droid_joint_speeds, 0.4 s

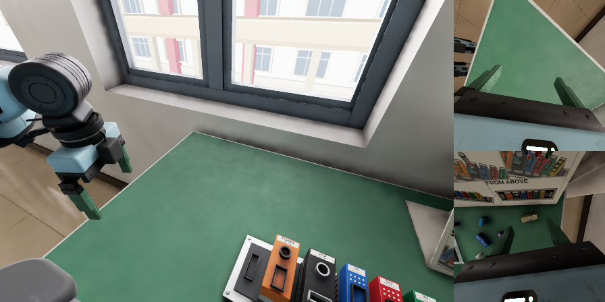R joints 123 79 -80 77 -89 88 -14, 511 -611 108, 20 4 -98, 19 -98 0, 66. L joints -20 99 70 131 105 -98 -18, 365 359 143, 1 -1 -100, 93 36 0, 110. Torso joints 322. Base. Camera 220 37 437, 73 34 -60, 42 -91 0

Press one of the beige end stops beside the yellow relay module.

[-0.27, 0.03, -0.08, 0.05, 0.03, -0.34, 0.03, 0.40, 0.00, 0.00, 0.00, 0.00, 0.00, 0.00, 0.00, 0.00, 0.000, 0.000, 0.000, 0.000]
